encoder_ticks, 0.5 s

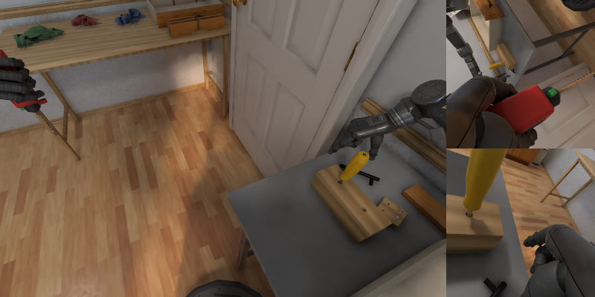R joints 68 47 -64 54 -69 86 99, 521 -338 74, -10 3 -99, 10 99 2, 72, tips 15 -12 123, 15 106 124, 7 44 74, -10 40 66, -22 39 60. L joints 95 80 -77 72 -42 92 28, 463 463 314, 74 -37 -56, 57 78 25, 15, tips 21 -32 123, 24 -74 126, 5 -49 112, -10 -37 102, -21 -40 100. Torso joints 296. Base. Head 5 48. Camera 89 8 582, 64 6 -77, 9 -100 0
2823,2585,1321,2664,1265,3026,3175,72,15,-12,123,15,106,124,7,44,74,-10,40,66,-22,39,60,3132,2959,1170,2862,1570,3094,2362,15,21,-32,123,24,-74,126,5,-49,112,-10,-37,102,-21,-40,100,296,0,0,2048,2104,2594

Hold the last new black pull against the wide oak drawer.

2772,2653,1336,2661,1320,3000,3304,71,15,-12,123,15,106,124,7,44,73,-10,40,66,-22,39,60,3133,2957,1170,2860,1568,3096,2363,1,19,-56,114,23,-63,125,5,-43,107,-10,-32,95,-20,-39,99,296,0,0,2048,2104,2594
